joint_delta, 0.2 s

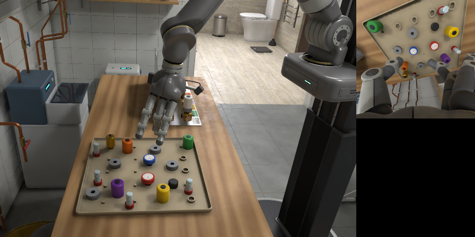R joints -3 39 7 99 -23 43 -52, 655 72 175, 12 -3 -99, 52 85 3, 63, tips 0 -44 176, 30 122 160, 0 42 178, -30 124 157. Torso joints 891. Base. Camera 891 944 677, -28 -84 -47, -96 28 6

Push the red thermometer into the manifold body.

R448553483431492512554501t500500500i500504496m500500500r500500500 B500500500
